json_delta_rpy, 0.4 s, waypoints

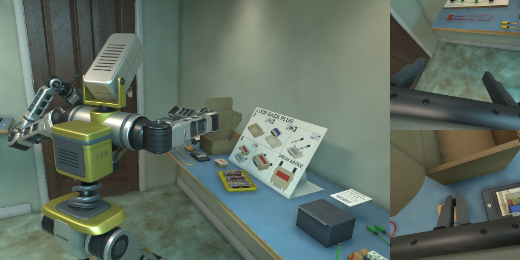R 602 -65 52, 53 -24 -81, -58 -81 -14, 7. L 323 414 244, 80 -10 -59, -39 -83 -39, 110. Camera -662 -728 536, 85 44 -28, 47 -88 3

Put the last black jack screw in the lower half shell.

{"right": {"position": {"x": -33.8, "y": -66.5, "z": -4.3}, "rotation": {"roll": -5.9, "pitch": 4.5, "yaw": -0.2}, "grip": 0.00}, "left": {"position": {"x": -0.1, "y": 0.2, "z": 0.2}}}
